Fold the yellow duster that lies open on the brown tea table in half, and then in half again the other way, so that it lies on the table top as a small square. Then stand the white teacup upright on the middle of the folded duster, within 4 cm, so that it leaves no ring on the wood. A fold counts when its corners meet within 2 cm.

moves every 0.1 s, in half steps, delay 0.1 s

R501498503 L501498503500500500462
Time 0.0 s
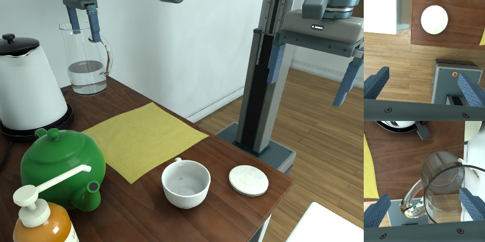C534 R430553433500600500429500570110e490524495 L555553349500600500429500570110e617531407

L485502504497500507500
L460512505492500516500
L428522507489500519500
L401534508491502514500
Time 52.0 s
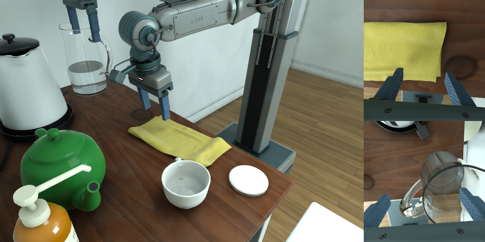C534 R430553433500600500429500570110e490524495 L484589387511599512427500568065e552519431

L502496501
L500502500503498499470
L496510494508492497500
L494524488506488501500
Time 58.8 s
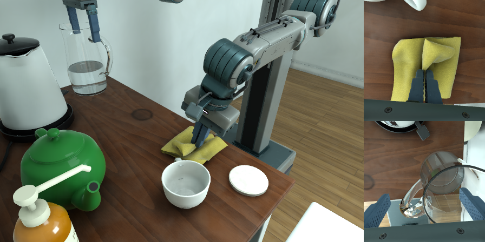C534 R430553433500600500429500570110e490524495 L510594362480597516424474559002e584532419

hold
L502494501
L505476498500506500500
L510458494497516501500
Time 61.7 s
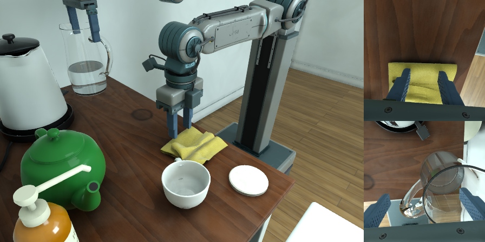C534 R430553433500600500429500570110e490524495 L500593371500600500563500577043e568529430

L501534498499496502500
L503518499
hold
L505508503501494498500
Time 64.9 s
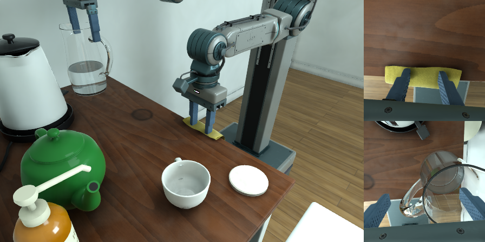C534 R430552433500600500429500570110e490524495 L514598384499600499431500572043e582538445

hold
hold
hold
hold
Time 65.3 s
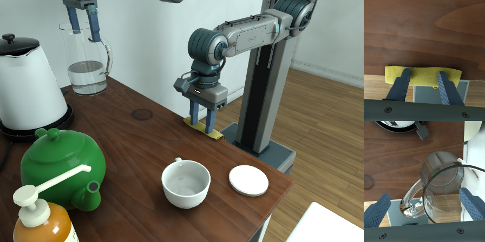C534 R430553433500600500429500570110e490524495 L514598384499600499431500572043e582538445

hold
hold
hold
hold
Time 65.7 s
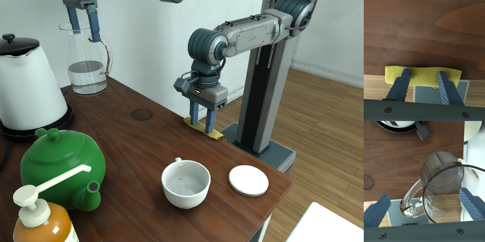C534 R430553433500600500429500570110e490524495 L514598384499600499431500572043e582538445

hold
hold
hold
hold
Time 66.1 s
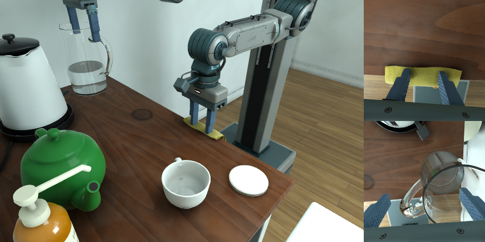C534 R430553433500600500429500570110e490524495 L514598384499600499431500572043e582538445

hold
hold
hold
hold
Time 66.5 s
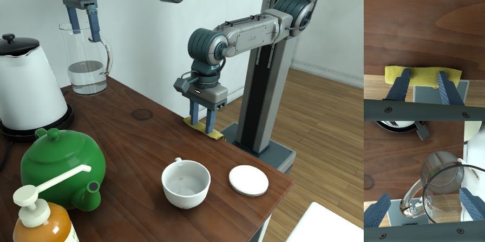C534 R430553433500600500429500570110e490524495 L514598384499600499431500572043e582538445

hold
hold
hold
hold
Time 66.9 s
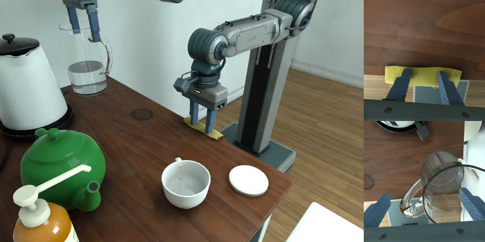C534 R430553433500600500429500570110e490524495 L514598384499600499431500572043e582538445

hold
hold
hold
hold
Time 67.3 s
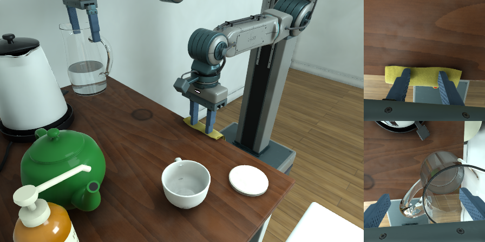C534 R430553433500600500429500570110e490524495 L514598384499600499431500572043e582538445

hold
hold
hold
hold
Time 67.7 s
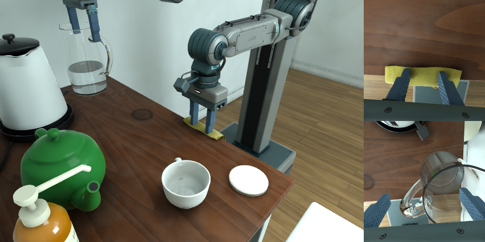C534 R430553433500600500429500570110e490524495 L514598384499600499431500572043e582538445

hold
hold
hold
hold
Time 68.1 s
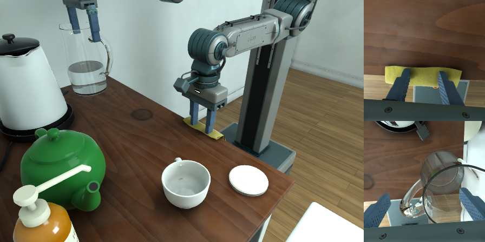C534 R430553433500600500429500570110e490524495 L514598384499600499431500572043e582538445

hold
L503508504
L497508496
L486508487
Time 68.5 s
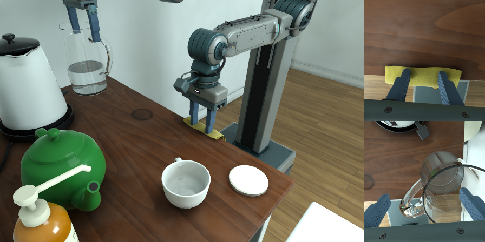C534 R430552433500600500429500570110e490524495 L514598384499600499431500572043e581538445

L472508471
L458508458
L447508448
L441508443
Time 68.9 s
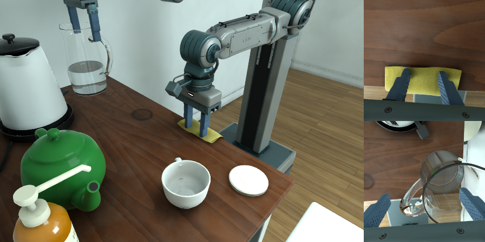C534 R430552433500600500429500570110e490524495 L508598378500600500431500572043e575534437

L440508440500500500500
L440508440
L443508443
L447508448
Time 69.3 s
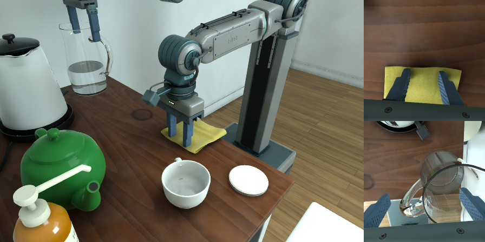C534 R430552433500600500429500570110e490524495 L498598369500600500431500572043e567528428

L458508458
L471508468
L485508481
L495502493
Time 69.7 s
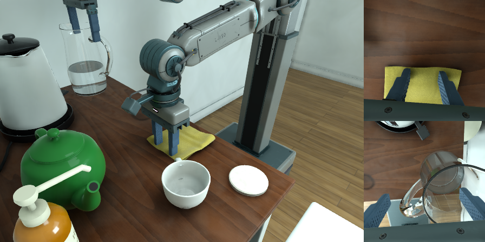C534 R430552433500600500429500570110e490524495 L491598361500600500431500572043e558517416

L502478496
L503448493
L510416476
L518400462
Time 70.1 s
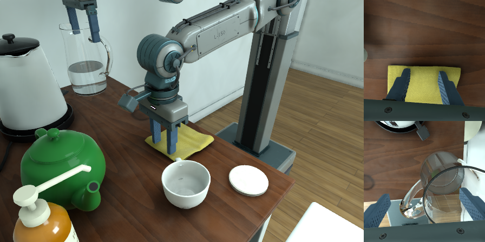C534 R430553433500600500429500570110e490524495 L490594360500600500431500572043e559518417

L525406452
L524422451
L516450463
hold
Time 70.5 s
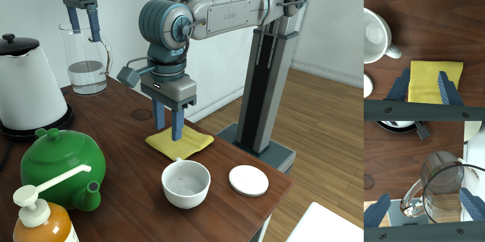C534 R430552433500600500429500570110e490524495 L494578351500600500431500572043e561517413

hold
hold
hold
L511482468488494512540
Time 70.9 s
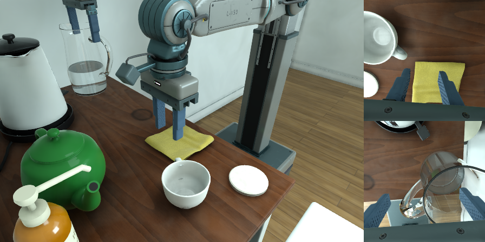C534 R430553433500600500429500570110e490524495 L494577350500600500431500572043e561517412

L522472431473486523540
L533478396462480533540
L535494386458478535540
L533512391461480534540
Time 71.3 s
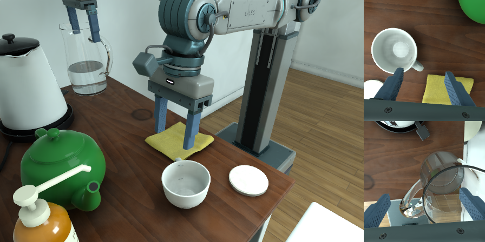C534 R430553433500600500429500570110e490524495 L498574336485597481424501565083e571522411

L527522411466484530526
L518520444478490518500
L508510475
L503500495496498503500
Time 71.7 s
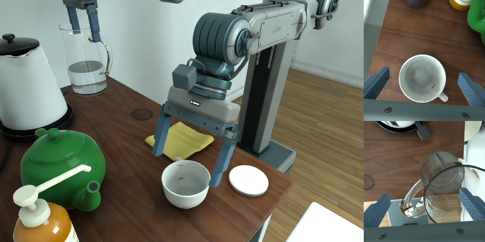C534 R430553433500600500429500570110e490524495 L502578323474590465419500559109e577525409

L501498503
hold
hold
hold
hold
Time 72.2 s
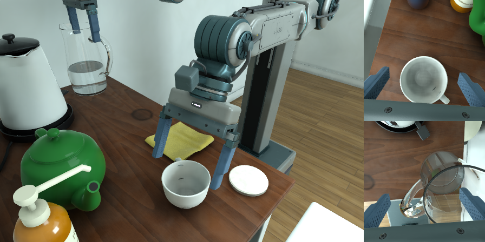C534 R430553433500600500429500570110e490524495 L502578323474590465419500559109e578525410

hold
L499498502
hold
L499498502
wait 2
L501516503
L501538503
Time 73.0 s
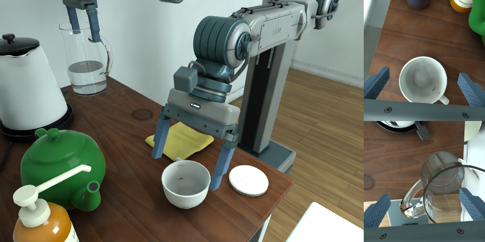C534 R430553433500600500429500570110e490524495 L501579323474590465419500559109e577525409

L501558503
L502566501
L502560501
L502548501
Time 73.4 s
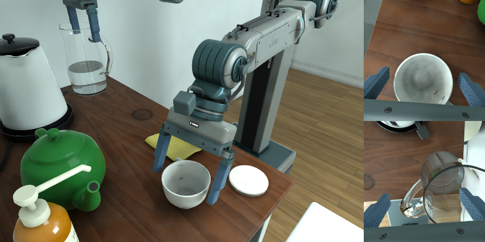C534 R430553433500600500429500570110e490524495 L501590323474590465419500559109e576524409

L502526501
hold
hold
hold
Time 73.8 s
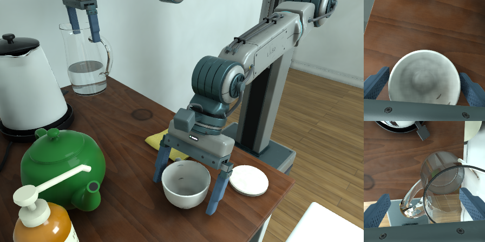C534 R430553433500600500429500570110e490524495 L501593323474590465419500559109e575523408

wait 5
L502496501500500500495
hold
hold
hold
L501496503498500499495
